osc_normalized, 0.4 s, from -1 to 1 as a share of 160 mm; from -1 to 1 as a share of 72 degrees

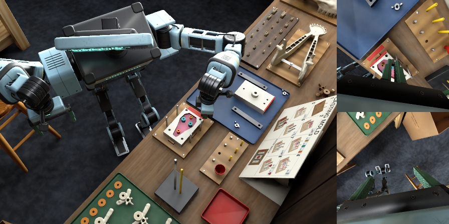R 380 -323 279, 0 0 -100, 0 -100 0, 110. L 517 226 130, 0 0 -100, 86 -52 0, 9. Base. Camera 1021 -187 1201, -47 22 -85, 45 89 -1

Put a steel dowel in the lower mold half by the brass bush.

[0.000, 0.000, 0.000, 0.000, 0.000, 0.000, -1.00, -0.143, 0.003, -0.257, 0.000, 0.000, 0.000, 1.00, 0.000, 0.000, 0.000]
